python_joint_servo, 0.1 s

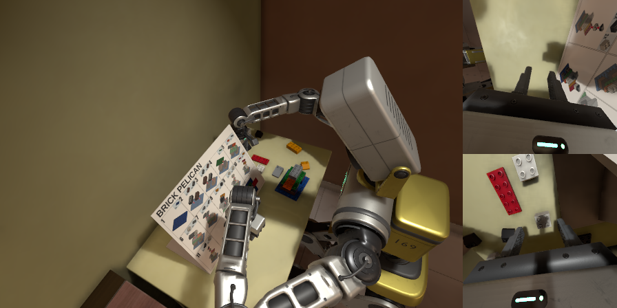R joints 89 27 -88 77 -92 91 -126, 527 -130 51, 0 0 -100, 7 100 0, 67. L joints 110 58 -101 130 -78 88 -26, 330 200 98, 0 0 -100, 99 -10 0, 33. Torso joints 246. Base. Camera 150 495 851, 38 -56 -73, -87 -49 -8
right.servo_j([1.548, 0.464, -1.534, 1.335, -1.599, 1.589, -2.199])
right.gripper.move(0.067)
left.servo_j([1.913, 1.014, -1.769, 2.261, -1.369, 1.531, -0.448])
left.gripper.move(0.033)
torso.move(0.246)
base.move(0.000, 0.000, 0.000)

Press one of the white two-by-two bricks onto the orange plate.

right.servo_j([1.519, 0.464, -1.546, 1.334, -1.617, 1.559, -2.199])
